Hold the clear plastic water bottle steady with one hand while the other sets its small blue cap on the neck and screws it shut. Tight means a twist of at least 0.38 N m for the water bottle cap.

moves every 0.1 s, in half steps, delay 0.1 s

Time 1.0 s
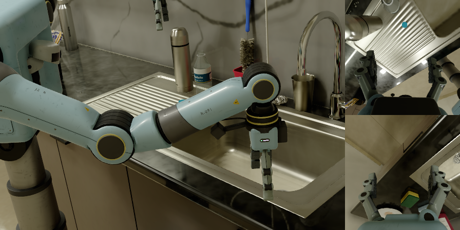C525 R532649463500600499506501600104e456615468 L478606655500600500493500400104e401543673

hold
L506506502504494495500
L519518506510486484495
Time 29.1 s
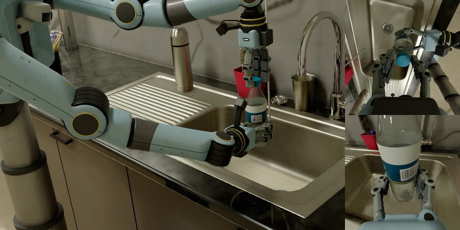C525 R542654540555521581583500444049e440607485 L540620538499600500434500425032e465570563

hold
hold
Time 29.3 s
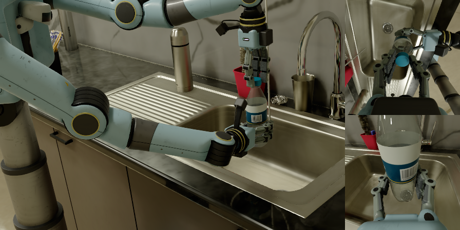C525 R543654540555521581583500444049e440607485 L540620538499600500434500425030e465570563

hold
L500498500500502500500
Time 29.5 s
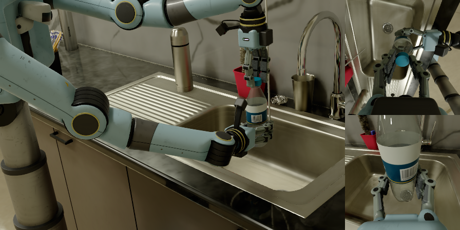C525 R543655540555521581583500444049e440607485 L540620538499600500434500425029e465570563

L500498500500520500500
L500500500498546499500
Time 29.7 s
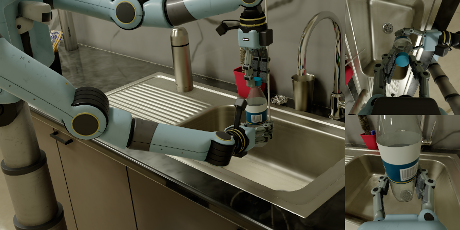C525 R543654540555521581583500444049e440607485 L540620538499600500433500426029e465569563

L497500501498572499500
L497500501501588498500
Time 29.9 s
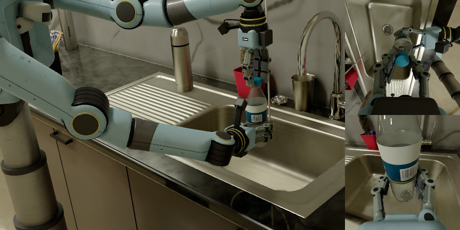C525 R543655540555521581583500444049e440607485 L540621538499600500420499440029e465570563

L498498499501596498500
L498500499500598500500
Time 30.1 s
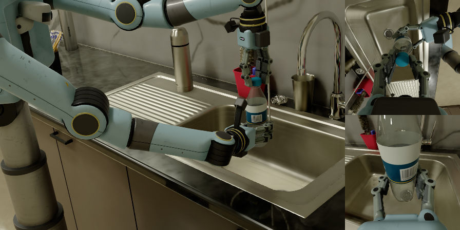C525 R543654540555521581583500444049e440607485 L540621538500600500405500468029e465571563

L500500500500598500500
L500500500500598500500
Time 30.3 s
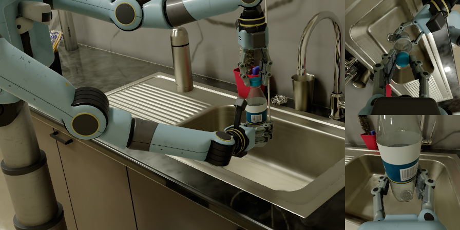C525 R542655540555521581583500444049e440607485 L540621538500600500400500502029e465570563

L500498500500598500500
L498498499500598500500
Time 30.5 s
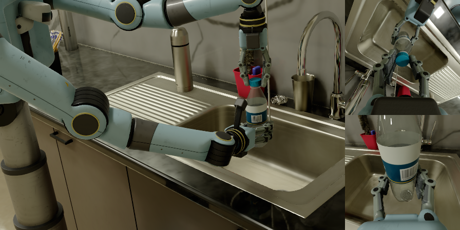C525 R542655540555521581583500444049e440607485 L540621538500600500404500527029e465570563

L498498499500592500500
L497500501500582500500
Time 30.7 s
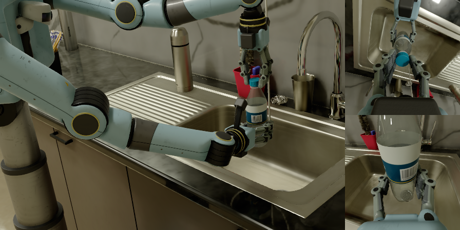C525 R542654540555521581583500444049e440607485 L540621538500600500423500564029e465570563

L497500501500568500500
L497500501500556500500
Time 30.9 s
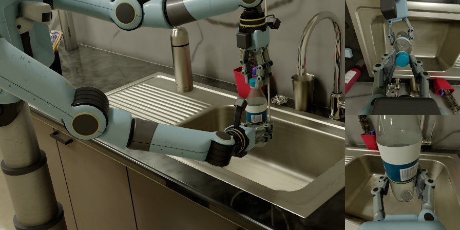C525 R543655540555521581582500443049e440607485 L540621538500600500443500582029e465571563

L498498499500538500500
hold
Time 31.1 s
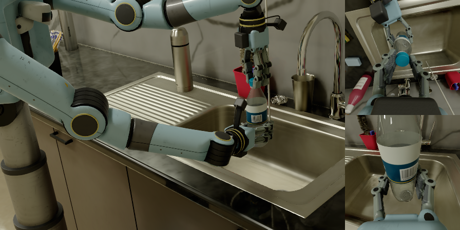C525 R543655540556521580582499443049e439607485 L540621538500600500457500590029e465571563

hold
R498500499500500500500 L500500500500498500500
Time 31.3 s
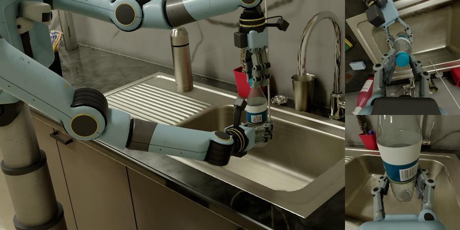C525 R543655540556521580582499443049e439608485 L540621538500600500460500592029e465571563

hold
L497498501
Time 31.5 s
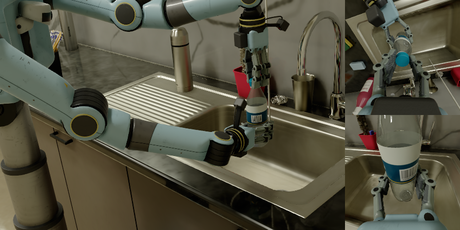C525 R543655540557521579581499442049e439608485 L540621538500600500459500591029e465571563

hold
hold
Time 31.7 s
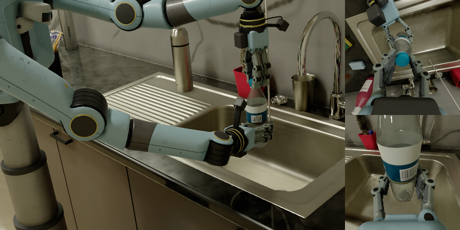C525 R543655540557521580582499442049e439608485 L540621538500600500459501591029e465571563

L500498500500516500500
L500498500500532500500
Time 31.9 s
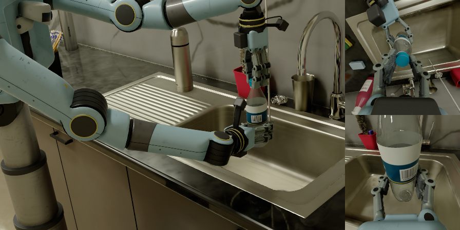C525 R543655540557521579582499442049e439608485 L540621538500600500459501591029e465571563

R497498501 L499498502500542500500
L497498501500542500500
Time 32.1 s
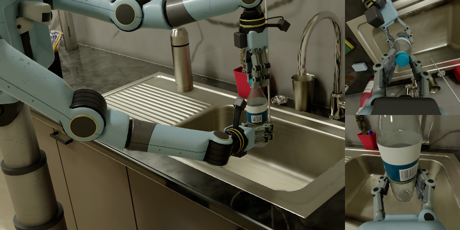C525 R543655540558521579581499441049e438608486 L540621538500600500470500595029e465571563

L498498499500530500500
hold
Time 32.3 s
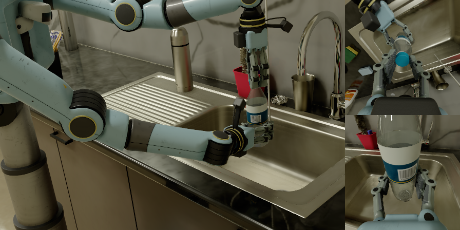C525 R543655540558522579581498441050e438608486 L540621538500600500482500598029e465571563

hold
hold
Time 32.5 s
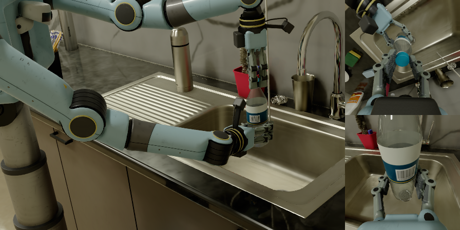C525 R543655540557522579581498442049e439608486 L540621538500600500485500599029e465571563

hold
L497498501498514499500
L497498501500522500500
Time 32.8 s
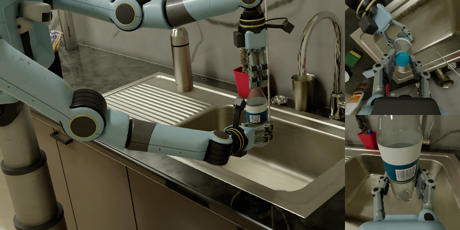C525 R543655540557522579581498442049e439608486 L540621538500600500485500599029e465571563

L499498502500520500500
hold
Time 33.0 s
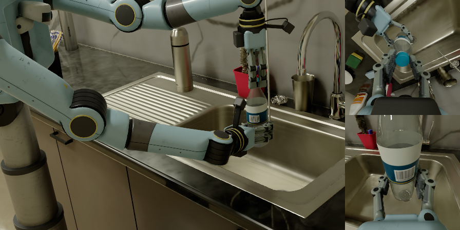C525 R543655540557522579581498442049e439608486 L540621538500600500493500600029e465571563

hold
hold
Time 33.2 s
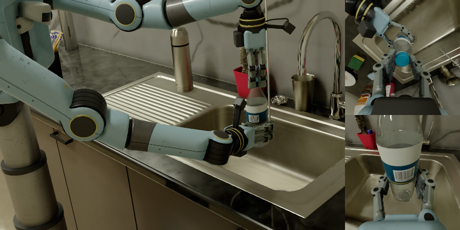C525 R543655540558522579581498441049e438608486 L540621538500600500495500600029e465571563

R496498499502496501534
hold
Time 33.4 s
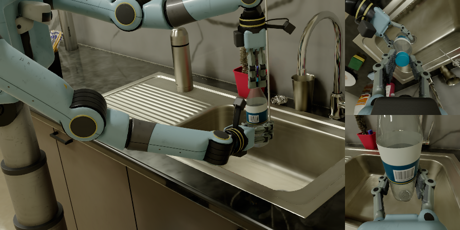C525 R543655540557522579581498441049e439608486 L540621538500600500495500600029e465571563

hold
hold
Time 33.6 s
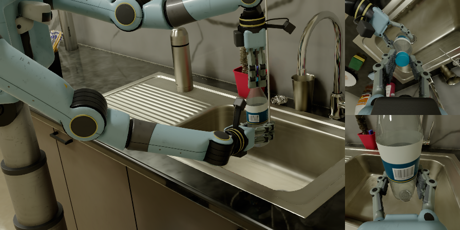C525 R543655540557521580582499442067e439608485 L540621538500600500496500600029e465571563

hold
hold
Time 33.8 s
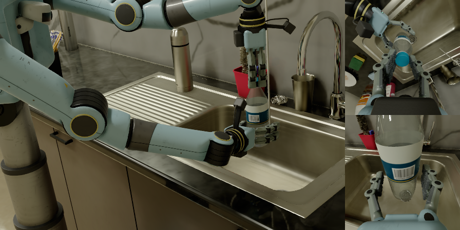C525 R543655540556521580582499443084e439608485 L540621538500600500496500600029e465571563

R493496489500500500503
R479494470
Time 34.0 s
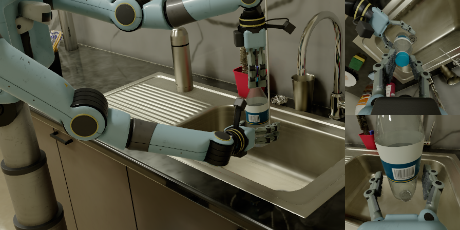C525 R543654540556521580582499443087e439608485 L540621538500600500496500600029e465571563

R459488442500502500505 L497500508500488500500
R440476416502504501500 L497504527500468500500
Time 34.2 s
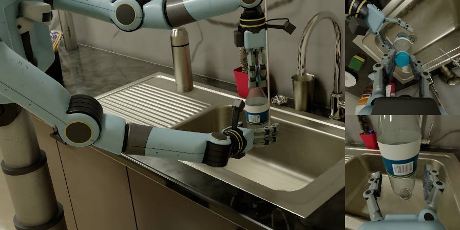C525 R539654534557522580582499442092e432614483 L540621539500600500494500600029e465571563

R432464401502512501506 L495510558500440500500
R434452402500524500500 L495516591499412502500
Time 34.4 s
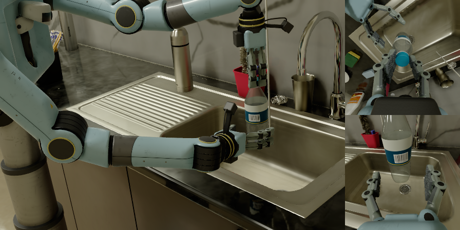C525 R532650524559522578580500439097e420622480 L540622543500600500475500597029e464575566

R445450418501528498503 L492522618501398503500
R459458442503524499500 L491526632501398503500
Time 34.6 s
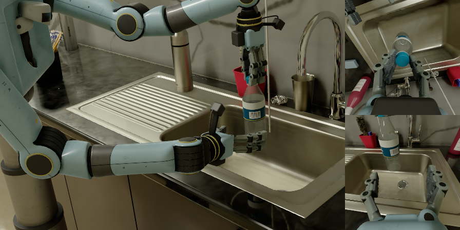C525 R527645515567522571573499432100e409627478 L539624555500600500443500582029e463582571

R476472464503514499500 L492526635501404498500
L494524635499412496500
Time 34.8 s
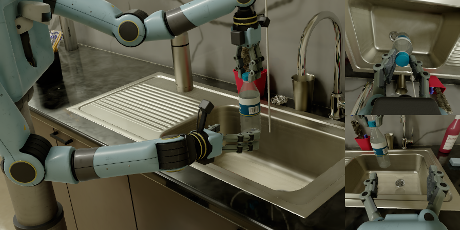C525 R524642511571522567569499427100e403629477 L538627568500600500419500558029e462588579

R499496496501502498500 L490518636496424492500
L485510637493434489500
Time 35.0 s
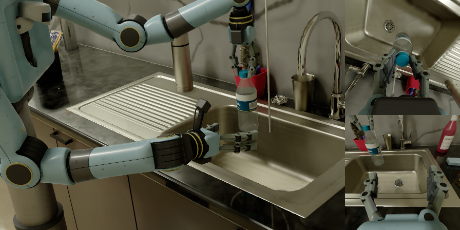C525 R524642510571521567568499427100e403629476 L537629582503600499406503534029e460593588

L477506636492444487500
R497498501 L470502633494456487500
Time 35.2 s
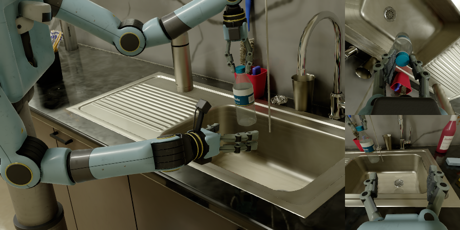C525 R524642511572521567568499427100e403629476 L535629596508600497401509513029e456598598

L460502630495468490500
L454500630496478494500
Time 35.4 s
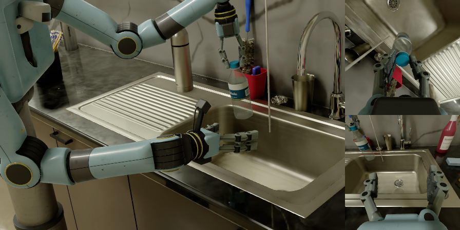C525 R524642511572521567568499427100e403629476 L532629609513599497401513501029e451602609

L448500628498484499500
L446500628501490503500
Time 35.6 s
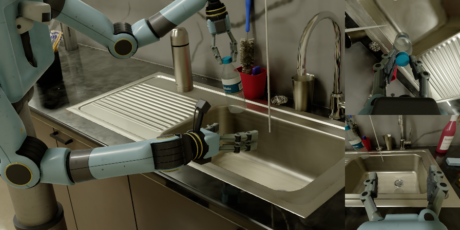C525 R524642511572521567568499427100e403629476 L526629622514599496401514495029e445603621

L444500627504492508500
L446498628503494510500
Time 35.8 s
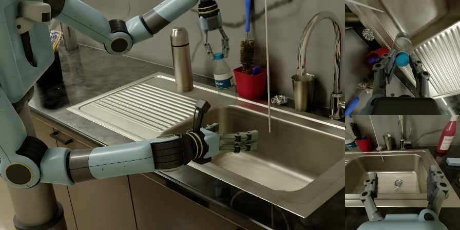C525 R524642511572521567568499427100e403629476 L521630635512599498401512492029e441602631

L448496628502496511500
L451498627502496511500
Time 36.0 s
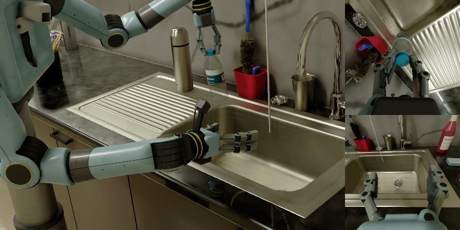C525 R524642511572521567568499427100e403629476 L516629648509600499401508491029e437599640

L463508608504498514500
L482522578502500511500
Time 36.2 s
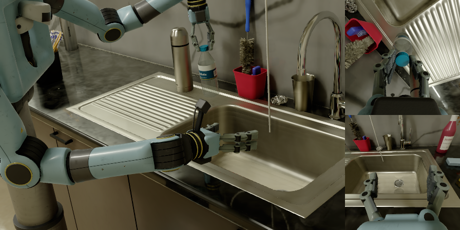C525 R523642511572521567568499427100e403629476 L511630660504600499401504490029e434595646

L497530541502502507500
L501530517503502503500
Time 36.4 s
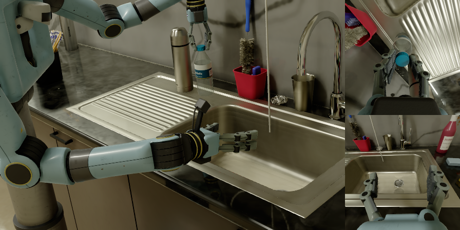C525 R524642511572521567568499427100e403629477 L511633665501600499400501490029e435594646

L501524503
hold
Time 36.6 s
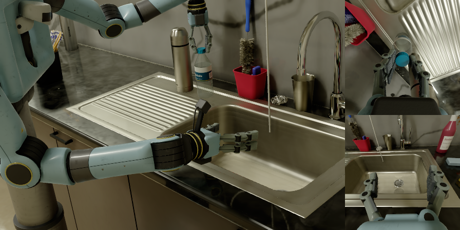C525 R524642511572521567568499427100e403629477 L511635666500600500400500491029e436594646

hold
hold
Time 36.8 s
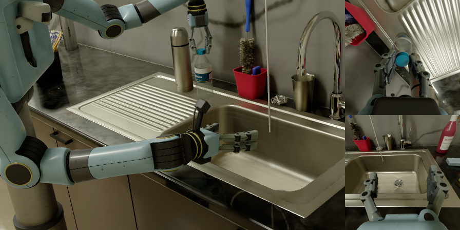C525 R524642511572521567568499427100e403629477 L511635666500600500400500491029e436594645

hold
hold
R500500500
hold
hold
R500500500
hold
hold
L500500500
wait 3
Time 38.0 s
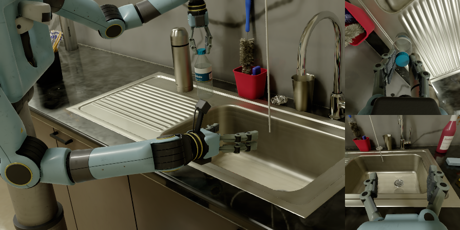C525 R524642511572521567568499427100e403629477 L511635666500600500400500491029e436594645

L500500500500500500522
hold
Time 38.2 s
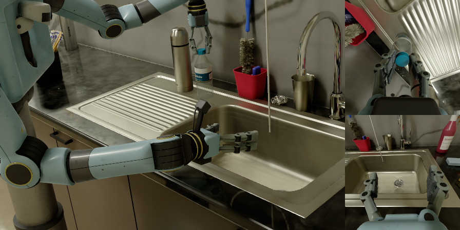C525 R524642511572521567568499427100e403629477 L511635666500600500400500491029e436594645

R500500500
hold
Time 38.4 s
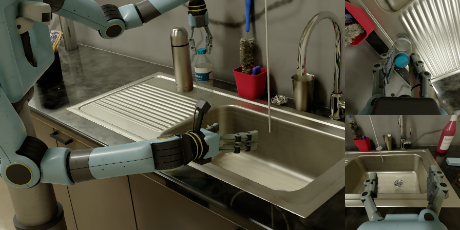C525 R524642511572521567568499427100e403629477 L511636666500600500400500491048e436594645

L499498497
hold
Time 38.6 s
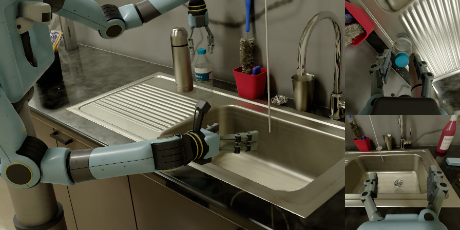C525 R524642511572521567568499427100e403629477 L511635666500600500400500491052e436594645

hold
L500484500501500498500
